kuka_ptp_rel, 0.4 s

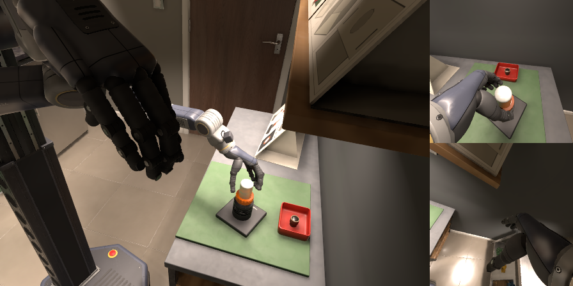R joints -41 104 38 70 -65 -110 -21, 546 -104 1421, 0 0 -100, 100 0 0, 96, tips 15 -12 123, 21 106 124, 4 106 125, -13 107 122, -28 104 102. L joints 84 32 -81 98 21 -59 64, 526 334 971, 33 -40 -86, -68 -73 7, 72, tips 15 -4 126, 21 -91 126, 4 -92 126, -12 -92 122, -28 -92 108. Torso joints 711. Base. Camera 746 -266 1592, -40 70 -59, 84 53 6

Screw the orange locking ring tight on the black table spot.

R: PTP_REL {A1 -0.06, A2 0.03, A3 -0.07, A4 0.03, A5 -0.04, A6 -0.05, A7 0.01}
L: PTP_REL {A1 -30.72, A2 5.93, A3 11.70, A4 -9.15, A5 -18.70, A6 -33.76, A7 33.40}
L: GRIP(67.1)
L: SET_thumb({thumb_x 0.1, thumb_y -3.7, thumb_z 0.1})
L: SET_index({index_x 0.1, index_y 3.8, index_z 0.0})
L: SET_middle({middle_x -0.1, middle_y 3.3, middle_z 0.0})
L: SET_ring({ring_x 0.0, ring_y 1.9, ring_z 0.0})
